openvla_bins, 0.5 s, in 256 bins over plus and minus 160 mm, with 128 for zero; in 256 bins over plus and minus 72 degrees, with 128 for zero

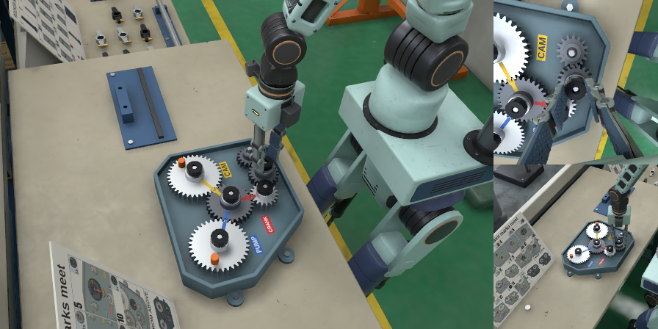R 39 -16 980, -7 65 76, 71 -50 49, 31. Base. Camera 828, 7 -65 -75

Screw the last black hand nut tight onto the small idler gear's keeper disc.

128 128 128 128 128 128 85 128 128 128
